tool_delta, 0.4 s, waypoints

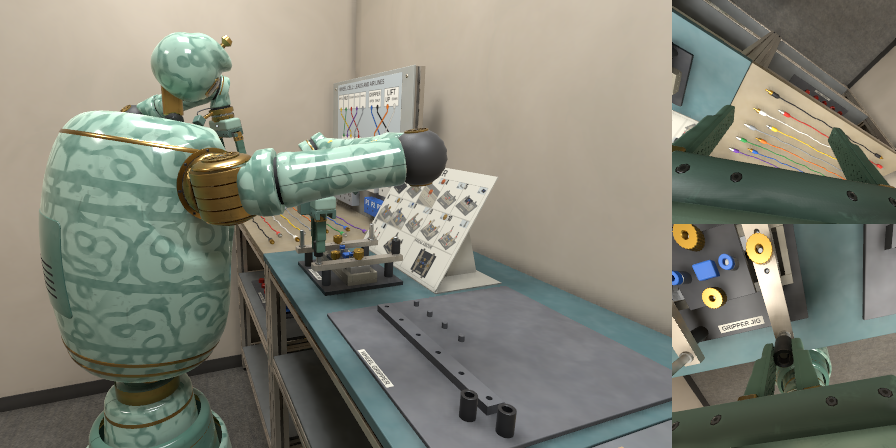R -39 278 931, 0 100 0, 35 0 -94, 19. L -305 115 1269, 16 98 13, -65 0 76, 110. Base. Camera 388, 0 24 97, 100 0 0

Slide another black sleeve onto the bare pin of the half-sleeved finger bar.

R501500510500500500481 L501499500500501500500 B500500500
